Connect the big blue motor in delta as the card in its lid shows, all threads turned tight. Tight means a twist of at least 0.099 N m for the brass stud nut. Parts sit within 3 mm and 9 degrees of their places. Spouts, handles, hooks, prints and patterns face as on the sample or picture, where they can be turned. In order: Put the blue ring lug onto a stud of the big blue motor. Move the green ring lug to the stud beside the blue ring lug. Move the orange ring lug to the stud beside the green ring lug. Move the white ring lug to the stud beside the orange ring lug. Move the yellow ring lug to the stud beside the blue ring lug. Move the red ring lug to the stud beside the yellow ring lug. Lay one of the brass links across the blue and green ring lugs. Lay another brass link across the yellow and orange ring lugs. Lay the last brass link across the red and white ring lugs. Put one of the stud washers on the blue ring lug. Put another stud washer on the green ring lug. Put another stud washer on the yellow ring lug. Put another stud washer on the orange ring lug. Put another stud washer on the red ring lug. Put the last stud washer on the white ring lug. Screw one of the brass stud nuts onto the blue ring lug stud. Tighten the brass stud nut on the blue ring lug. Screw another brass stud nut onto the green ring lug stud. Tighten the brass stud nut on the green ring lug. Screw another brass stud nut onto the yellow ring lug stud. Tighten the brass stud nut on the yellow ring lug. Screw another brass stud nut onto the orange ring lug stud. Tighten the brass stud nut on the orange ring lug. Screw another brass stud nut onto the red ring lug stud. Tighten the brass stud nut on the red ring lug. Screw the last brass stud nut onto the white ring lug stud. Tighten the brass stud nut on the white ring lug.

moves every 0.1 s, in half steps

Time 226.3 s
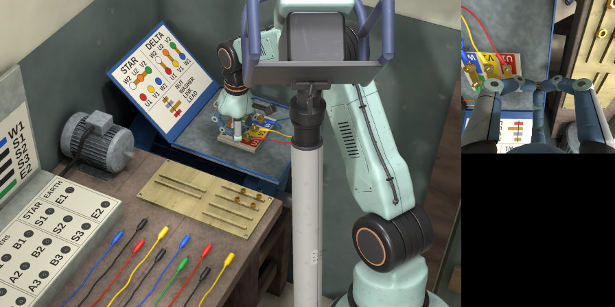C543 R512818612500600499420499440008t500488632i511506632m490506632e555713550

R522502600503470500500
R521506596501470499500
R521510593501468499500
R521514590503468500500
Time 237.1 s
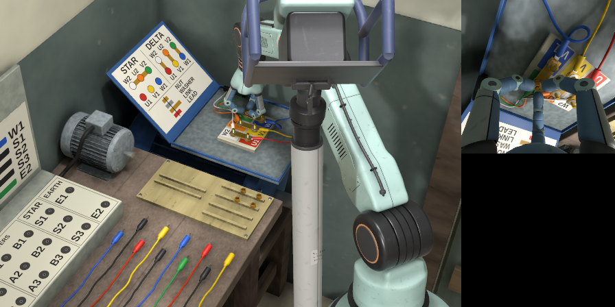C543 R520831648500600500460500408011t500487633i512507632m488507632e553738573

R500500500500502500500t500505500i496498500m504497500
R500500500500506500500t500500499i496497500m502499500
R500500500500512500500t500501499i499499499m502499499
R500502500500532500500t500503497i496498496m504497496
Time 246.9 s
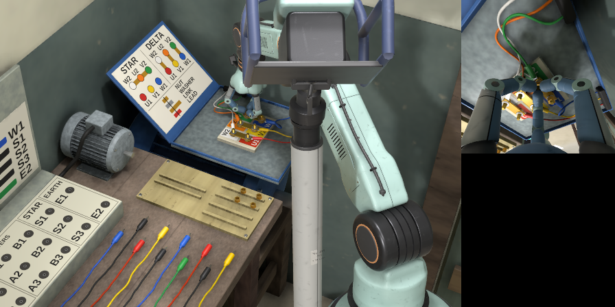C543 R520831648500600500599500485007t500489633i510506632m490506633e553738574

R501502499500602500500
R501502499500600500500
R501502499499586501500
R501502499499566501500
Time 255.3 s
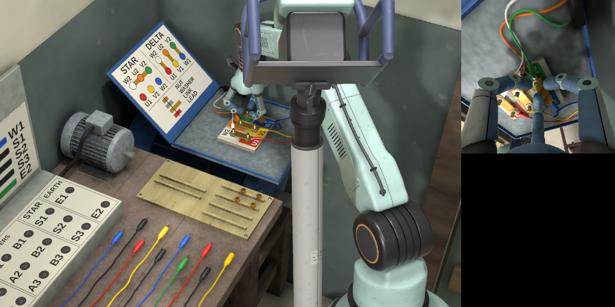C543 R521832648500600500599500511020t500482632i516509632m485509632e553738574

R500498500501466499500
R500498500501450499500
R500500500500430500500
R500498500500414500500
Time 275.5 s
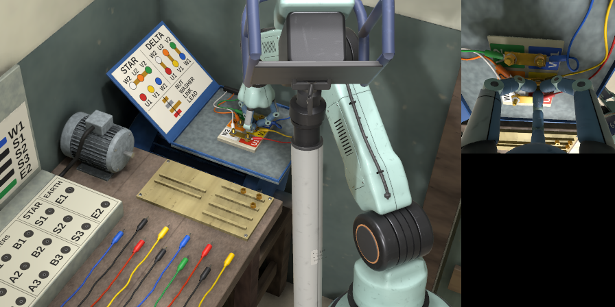C543 R525831634500600500560500420008t500488632i510506632m489506632e556725565

hold
R500500500500496500500t500503498i496496497m506497496
R500500500500488500500t500501500i499499499m502499499
R500500500500468500500t500499500i501501500m499501500
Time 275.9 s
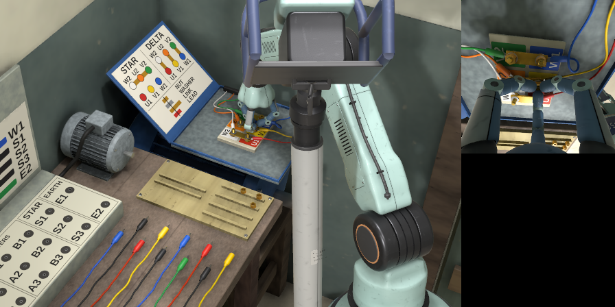C543 R525831634500600500565500424008t500488632i510506632m489506632e556725565

R500500500500446500500t500497500i503502500m497502500
R500500500500424500500
R500500500501406499500t500497500
R500500500501396499500i502500500
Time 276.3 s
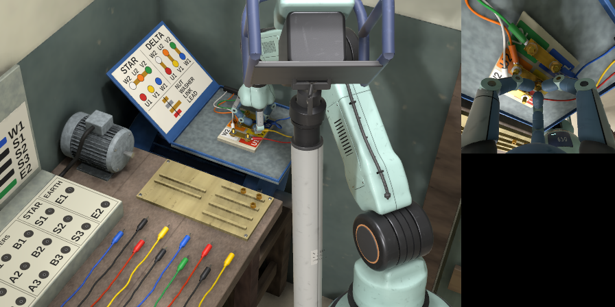C543 R525831634500600500597500477014t500485632i513508632m487507632e556725565

R500500500500396500500
R500500500500398500500
R500500500500398500500
R500500500501398499500
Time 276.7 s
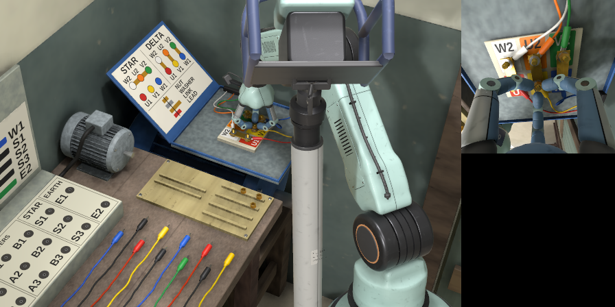C543 R525831634500600500585500553015t500484632i514508632m487508632e556725565

R500500500501398499500
R500500500500398500500
R500500500500396500500
R500500500500396500500
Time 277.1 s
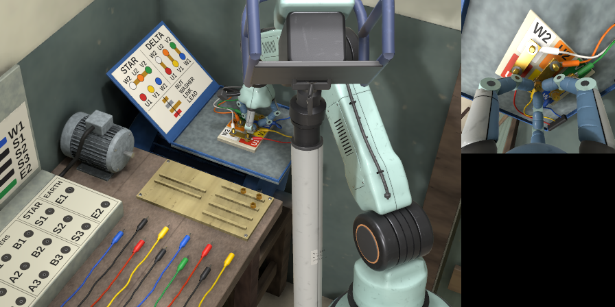C543 R525831634500600500523500597015t500484632i514508632m487508632e556725565

R500500500501396499500
R500500500501396499500
R500500500499398499500
R500500500499398499500
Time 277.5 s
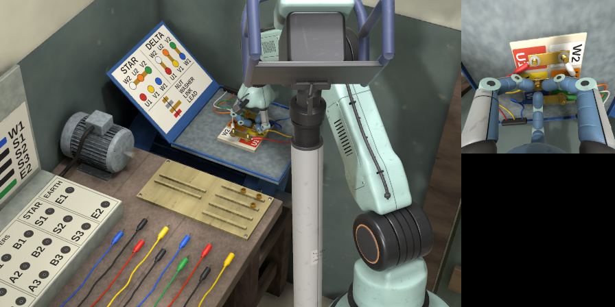C543 R525831634500600499447501585015t500484632i514508632m487508632e556725565

R500500500501398499500
R500498500503396500500
R500500500500396500500
R500500500499396499500
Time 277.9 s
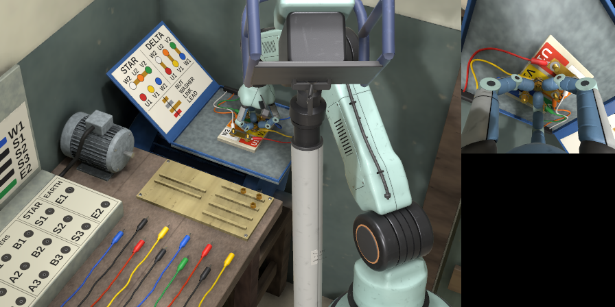C543 R525831634500600500403500522015t500484632i514508632m487508632e556725565

R500500500501396499500
R500500500501396499500
R500500500500398500500
R500500500500396500500
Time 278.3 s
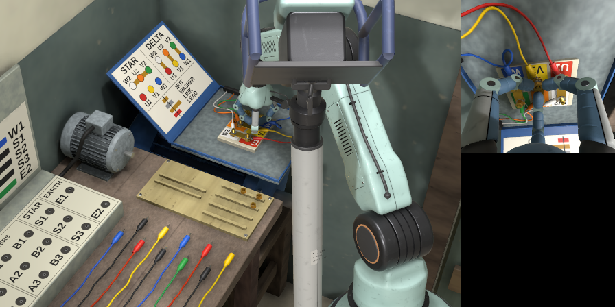C543 R525831634500600500415500447015t500484632i514508632m487508632e556725565

R500500500501400499500
R499500499501414499500
R500500500500434500500
R500500500500464500500
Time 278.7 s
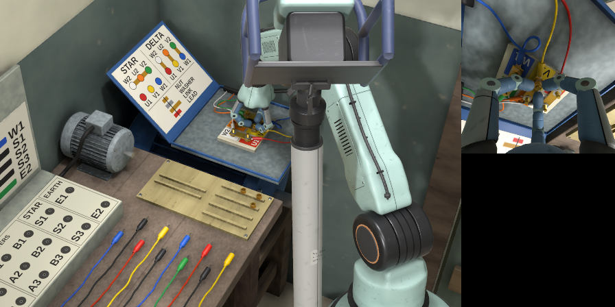C543 R525831634500600500459500409015t500484632i514508632m487508632e556725565

R500500500500488500500
hold
hold
R500500500500502500500t500505500i496498500m504498500
R500500500500504500500
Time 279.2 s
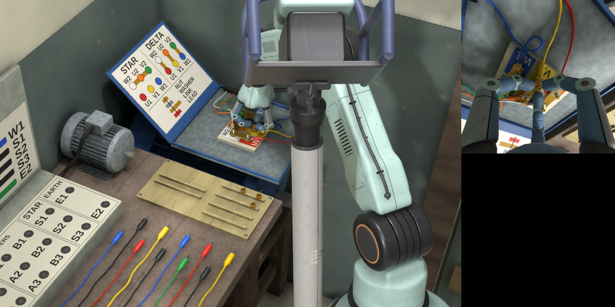C543 R525831634500600500460500408014t500485632i513507632m487507632e556725565

R500500500500506500500m504498500
R500500500500510500500t500499500i496498500m504498500
R500502500500530500500t500500499i499500499m501499499
R500502500500554500500t500503498i497498497m504498497
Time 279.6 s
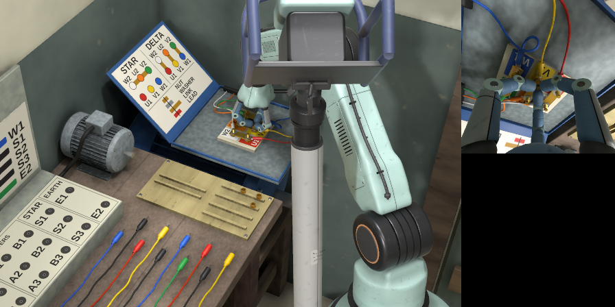C543 R525831634500600500450500414008t500487632i511506633m490506633e556725565

R500502500500578500500t500505497i494497495m506497495
R500500500499594501500t500505497i493496495m507496494
R500500500499602501500t500505497m507496495
R500500500500604500500
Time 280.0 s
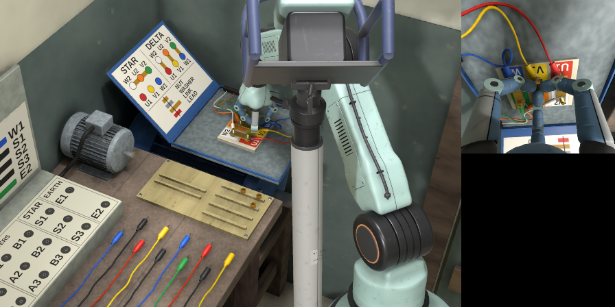C543 R525831634500600500407500464008t500488632i510506632m490505632e556725565

R500500500500602500500
R501500499499602501500m507497495
R501500499499604501500
R500500500499604501500
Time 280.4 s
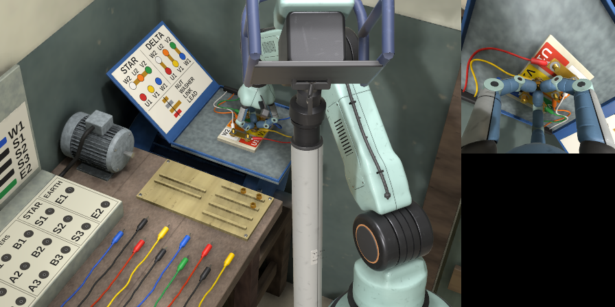C543 R525831634500600500409500541008t500488632i510507632m490506632e556725565

R500500500500604500500
R500500500500602500500
R500500500499604501500
R500500500499602501500
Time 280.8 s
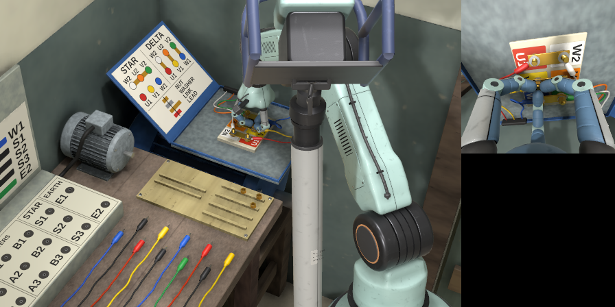C543 R525831634500600500465500593008t500488632i510506632m490506632e556726565

R500500500500604500500
R500500500500604500500
R500500500501602501500
R500500500501602501500
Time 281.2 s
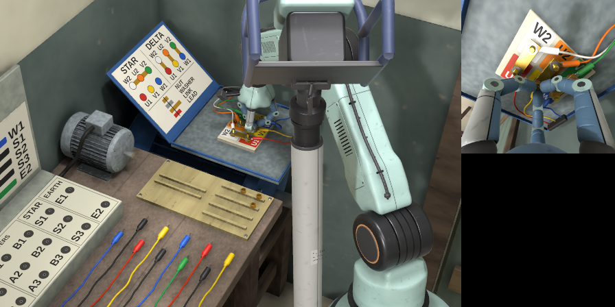C543 R525831634500600500542500591008t500488632i510506632m490505632e556725565

R500500500499602501500
R500500500499602501500
R500500500500602500500
R500500500500604500500i494495495m508498495
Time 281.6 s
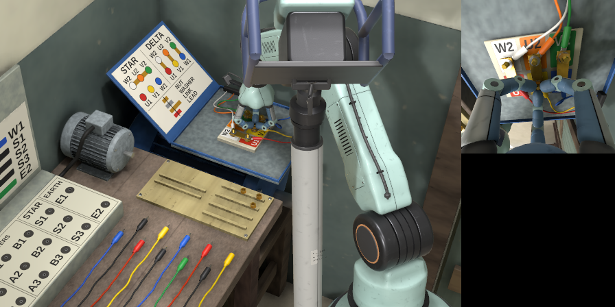C543 R525831634500600500593500536008t500488632i510506632m490505632e556725565

R500500500499604501500
R500500500499604501500
R500500500500604500500
R500500500500602500500
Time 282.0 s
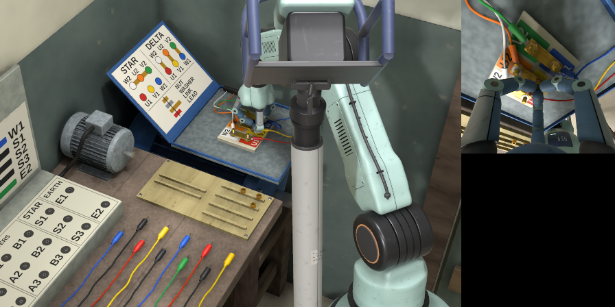C543 R525831634500600500591500458008t500488632i510506632m490506632e556725565

R500500500500584500500
R500500500500564500500
R500500500500536500500
R500500500500512500500
